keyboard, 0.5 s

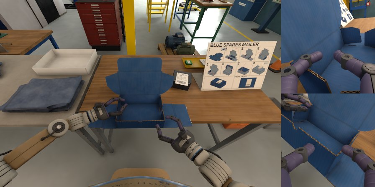R 104 476 240, -53 24 82, 78 -25 58, 46, tips 0 -31 146, 0 31 147. L -91 486 358, 86 5 50, 49 11 -86, 18, tips 0 17 145, 0 -17 146. Base. Head 0 49. Camera 566, 0 75 66, 100 0 0

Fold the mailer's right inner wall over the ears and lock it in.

R> d76 f52 s15 e15 j8 x1 L> z2
